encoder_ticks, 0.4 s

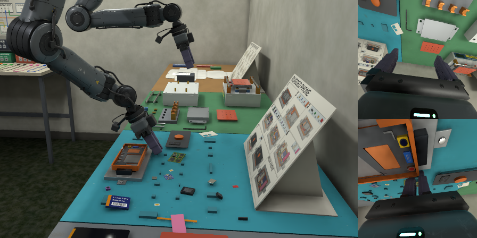R joints -20 20 -64 89 45 -36 25, 183 -83 22, 50 3 -87, -5 100 0, 12. L joints -41 -3 3 140 -7 -79 2, 276 249 260, 34 0 -94, 0 100 0, 94. Torso joints 746. Base. Camera 324 -1087 458, -7 95 -31, 100 7 1
1818,2276,1322,3055,2564,1644,2335,12,1587,2012,2085,3635,1969,1152,2074,94,746,0,0,2048

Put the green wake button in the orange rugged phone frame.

1817,2276,1322,3056,2564,1643,2335,8,1587,2008,2087,3635,1968,1152,2071,94,746,0,0,2048
